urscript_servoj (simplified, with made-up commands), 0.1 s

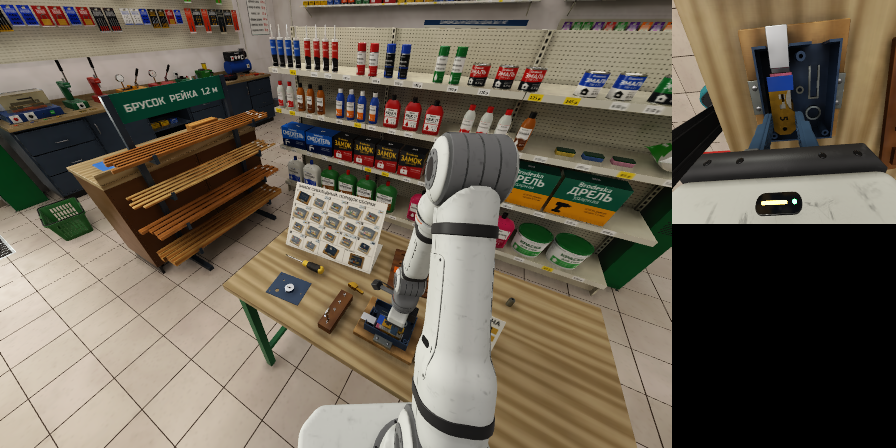R joints 9 34 138 0 8 -67, 398 -53 80, 0 0 -100, 85 -53 0, 31. Torso joints 602. Base. Camera 9 148 824, 77 -2 -64, -3 -100 0
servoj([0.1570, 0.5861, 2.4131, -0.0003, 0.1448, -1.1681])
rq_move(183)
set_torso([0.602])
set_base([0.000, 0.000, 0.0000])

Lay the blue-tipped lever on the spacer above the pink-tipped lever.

servoj([0.1569, 0.5922, 2.4118, 0.0004, 0.1398, -1.1687])
rq_move(194)
set_base([0.000, 0.000, 0.0001])
